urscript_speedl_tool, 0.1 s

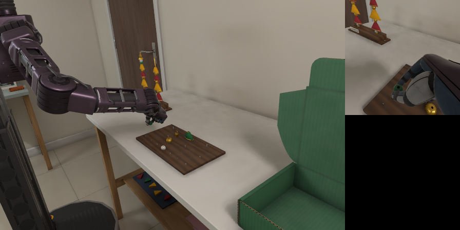R -121 376 873, -43 82 37, 66 0 75, 5, tips 13 27 105, 13 51 106, 6 37 55, -8 35 50, -18 34 46. Base. Camera 458, -3 38 93, 100 9 0

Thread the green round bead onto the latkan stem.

speedl(in_tool([0.177, 0.158, -0.046, -0.09, -0.01, 0.14]), a=5)
rq_move(255)
set_thumb([0.000, 0.010, 0.000])
set_index([0.000, -0.020, 0.000])
set_middle([0.000, 0.000, 0.000])
set_ring([0.000, 0.000, 0.000])
set_little([-0.001, 0.003, -0.012])
set_base([0.000, 0.000, 0.00])
